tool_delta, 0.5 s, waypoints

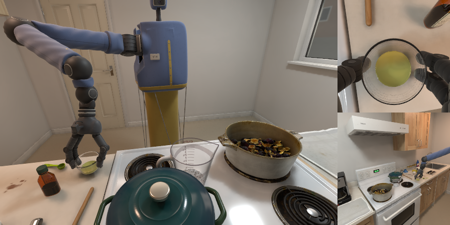R -331 413 478, -4 92 -39, -100 -1 8, 72, tips 0 -49 176, 15 45 178, -15 46 178. Camera 464, -1 41 91, 100 4 0

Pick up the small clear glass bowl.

R521455426500500498485t500518498i500484498m500483498
